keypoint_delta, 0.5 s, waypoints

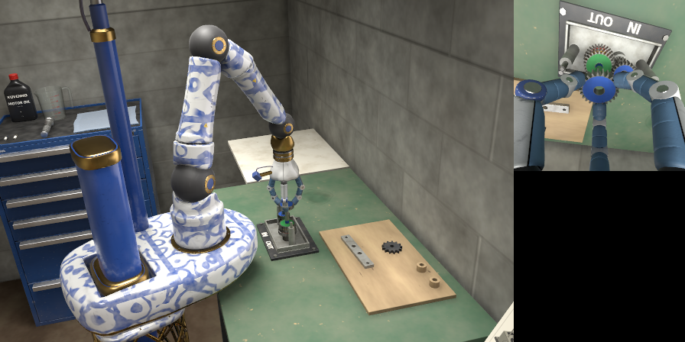R 37 750 1369, 0 100 0, 9 0 100, 36, tips 0 -26 146, 22 14 146, -23 14 146. Base. Camera 891, -3 42 91, 100 7 0

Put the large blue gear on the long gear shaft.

R500514500501500514499500486t500515494i482490492m518489491 B501500500
